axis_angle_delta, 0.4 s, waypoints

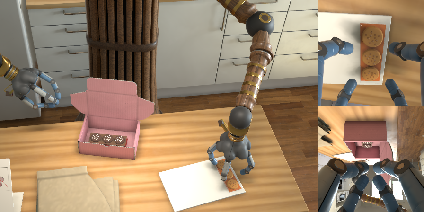R 558 -201 1057, 3 76 -64, -69 49 54, 18, tips 0 -19 178, 18 0 179, 0 19 179, -19 0 179. L 715 513 916, -1 1 -100, -94 34 1, 94, tips 0 57 179, 56 0 179, 0 -56 179, -57 0 179. Base. Camera 1837 226 2365, -70 0 -71, -5 100 5

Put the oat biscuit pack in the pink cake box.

right position: 0.0 0.0 0.0; thumb: 0.0 -0.1 0.0; index: 0.0 0.0 0.0; middle: 0.0 0.0 0.0; ring: 0.0 0.0 0.0
left position: -0.2 0.1 -4.4; rotation: -0.01 0.03 -1.00 3.0; gripper: 9.4; thumb: 0.0 0.0 0.0; index: 0.0 0.0 0.0; middle: 0.0 0.0 0.0; ring: 0.0 0.0 0.0
base: 0.0 0.0 0.0
